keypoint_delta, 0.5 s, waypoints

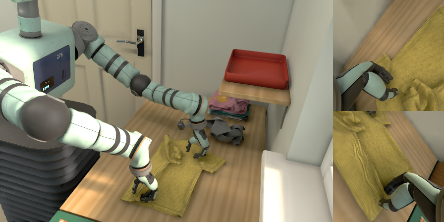R -70 695 629, -47 87 11, 85 49 -19, 22, tips 12 22 104, 18 57 105, 4 56 105. L 114 683 825, -41 89 18, -81 -45 36, 22, tips 13 -22 104, 18 -57 105, 4 -57 105. Base. Camera 723, 1 52 86, 100 -2 0

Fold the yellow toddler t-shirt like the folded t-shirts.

R517455489547530495565514486t500498500i500503500m500503500 L510459506554532485567511469t500503500i500498500m500497500 B500500500
